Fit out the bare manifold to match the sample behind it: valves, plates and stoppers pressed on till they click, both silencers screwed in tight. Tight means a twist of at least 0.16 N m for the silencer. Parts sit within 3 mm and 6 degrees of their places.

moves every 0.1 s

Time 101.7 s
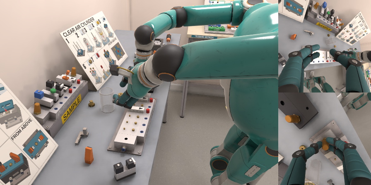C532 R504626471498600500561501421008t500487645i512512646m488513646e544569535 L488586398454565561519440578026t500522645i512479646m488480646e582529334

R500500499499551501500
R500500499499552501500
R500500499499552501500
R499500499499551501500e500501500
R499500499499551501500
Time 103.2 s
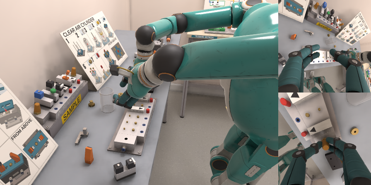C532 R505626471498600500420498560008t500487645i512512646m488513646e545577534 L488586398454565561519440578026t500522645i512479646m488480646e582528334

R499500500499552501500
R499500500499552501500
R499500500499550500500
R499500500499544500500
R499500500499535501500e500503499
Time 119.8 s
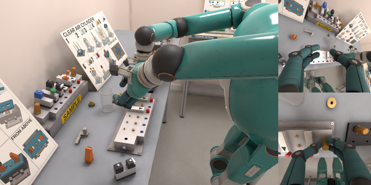C532 R504627471498600501517500599008t500487644i512511646m488513646e546581533 L488586398454565561519440578026t500522645i512479646m488480646e582528334

R501500500500495500500t500506498i500496499m500495499
R501500500500484500500t500499500i500501500m500501500e499495502
R501500500500471500500t500498500i500502500m500502500
R501501500501459499500t500497500i500503500m500503500
R501500500501451499500t500497500i500503500m500503500
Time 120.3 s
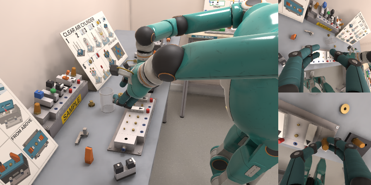C532 R504627471498600501468499595015t500483645i512514646m488516646e546579533 L488586398454565561519440578026t500522645i512479646m488480646e582529334

R500500500501448499500
R500500500501447500500t500500499i500501499e499491503
R500500501501447500500t500500499i500503500m500501500
R501499502501447499500t500499500m500501500
R501500501501447499500t500498501m500502500
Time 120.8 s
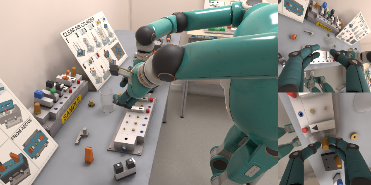C532 R505627471498600500403498526019t500482644i512517646m488518646e545575535 L488586398454565561519440578026t500522645i512479646m488480646e582529334

R500500501501446500500i500502500
R500500501501447499500
R499500501501447499500e498492501
R499500500501447500500
R499500501501447500500
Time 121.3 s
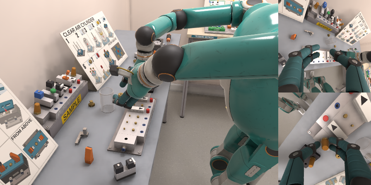C532 R504627471498600500426498433022t500480645i512519646m488519646e545572536 L488586398454565561519440578026t500522645i512479646m488480646e582529334

R499499501501447499500
R499500500502447499500
R500500500501446500500
R500500500501446500500e500494501
R499500500501447500500
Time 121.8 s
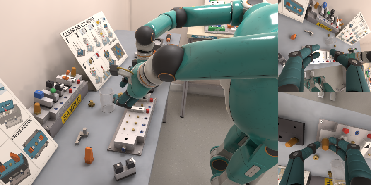C532 R504627471498600500516501401022t500480645i512519646m488519646e545570536 L488586398454565561519440578026t500522645i512479646m488480646e582528334

R499500499501447499500
R499501500502447499500
R499500499502447500500
R500500499501447500500
R500500499501447499500e499494500
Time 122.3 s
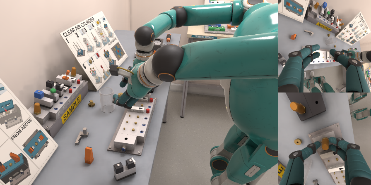C532 R504627471498600500591502459022t500480645i512519646m488519646e544569535 L488586398454565561519440578026t500522645i512479646m488480646e582529334

R500500500501447499500
R500500500501446500500
R500500499501446500500
R500500499501448499500
R501500499501455499500
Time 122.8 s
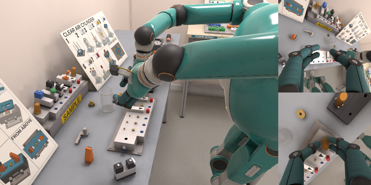C532 R504627471498600500585501552022t500480645i512519646m488519646e544567535 L488586398454565561519440578026t500522645i512479646m488480646e582528334

R501500500501465500500
R500500500500480500500
R500500500500493500500
R500500500
hold
Rt500503500i500497500m500496500
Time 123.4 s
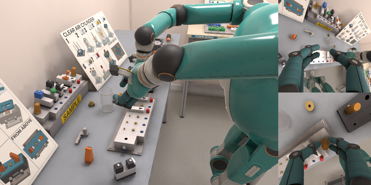C532 R504627471498600500569501572022t500480645i512519646m488519646e544567535 L488586398454565561519440578026t500522645i512479646m488480646e582528334

Rt500504500i500496500m500495500
Rt500504500
Rt500504500i500496500m500495500
Rt500502500i500496500m500495500
R500500500500502500500t500499500i500496500m500500499
R500500500500504500500t500501500i500501500m500498499e500496499
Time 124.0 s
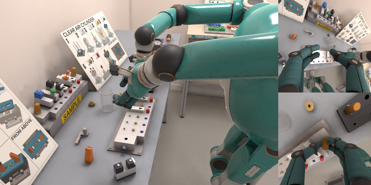C532 R504627471498600500570501571013t500484646i512514647m488514647e544567535 L488586398454565561519440578026t500522645i512479646m488480646e582528334

R500500500500508500500t500511496i500494498m500492497
R499500500500514500500t500519492i500489495m500486495
R499501500499525500500i500487495m500486495
R500500501499536501500t500517492i500487495
R500500501499544501500
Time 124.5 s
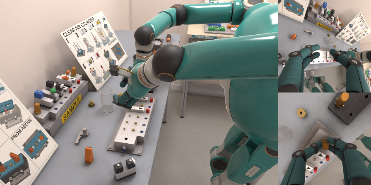C532 R504627471498600500591502540009t500486645i512513646m488512646e544567535 L488586398454565561519440578026t500522645i512479646m488480646e582529334

R500500501499549500500
R500500501499551500500e500500500
R500500501499552501500
R500500500499552501500
R500500500499551501500t500519491i500486494m500485494
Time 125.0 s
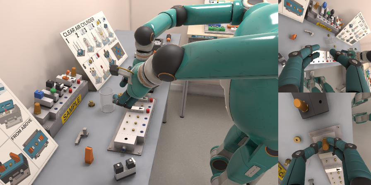C532 R504627471498600500586502450009t500486645i512513646m488512646e544568535 L488586398454565561519440578026t500522645i512479646m488480646e582529334

R501500500499551500500t500518491m500486494
R501500500499552500500t500519491e500501501
R501500500499552501500t500517492i500487495m500488495
R501500499499551501500
R501500499499551501500
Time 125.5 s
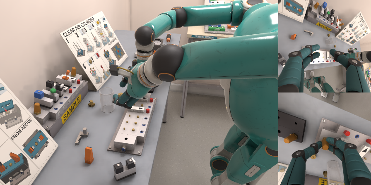C532 R504627471498600501509501400009t500486645i512513646m488512646e544570536 L488586398454565561519440578026t500522645i512479646m488480646e582528334

R501501499499551501500t500518491i500487494m500487494
R500501499499552501500t500520490i500485494m500485494e500502500
R500500499498552500500t500523488i500483492m500483493
R500500499498551500500t500524487i500482492m500483492
R500500498499551501500
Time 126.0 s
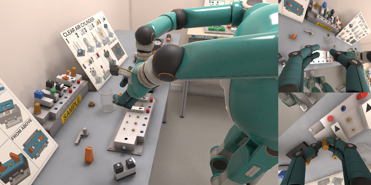C532 R505627471498600500424499435008t500487645i512512646m488511646e545572536 L488586398454565561519440578026t500522645i512479646m488480646e582528334

R500500498499552501500
R500500498499552501500e501503498
R499500498499551501500
R499500498499551501500
R499500498498552501500
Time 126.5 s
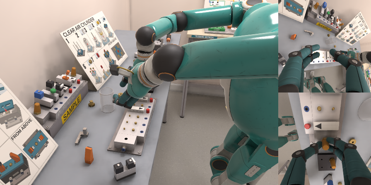C532 R505627471498600501403498525008t500487645i512512646m488511646e545575535 L489586398454565561519440578026t500522645i512479646m488480646e582529334

R499500498498552501500
R498500499499551501500e500504498
R498501499499551500500
R498501499499552501500
R498500499499551501500
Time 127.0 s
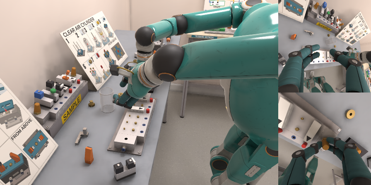C532 R505627471498600501465499594008t500487645i512512646m488512646e545578533 L489586398454565561519440578026t500522645i512479646m488480646e582528334

R498500499498544501500e501504499
R499500500499535501500
R499500500499520501500
R499500500500507500500t500521489i500483492m500484493
Rt500517492i500486494m500487495
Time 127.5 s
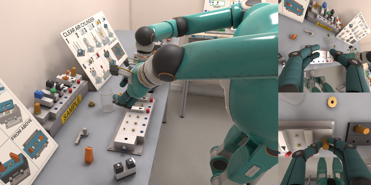C532 R504627470498600501517500599008t500487645i512513646m488512646e546580533 L488586398454565561519440578026t500522645i512479646m488480646e582529334

Rt500516492i500487494m500488495
Rt500512495i500490496m500491497
R499500500499499501500t500504499i500496499m500497499
R499501500500496500500t500499500i500501500m500501500
R500501500500485500500t500498500i500502500m500502500
R500501500501472500500t500497500i500503500m500503500
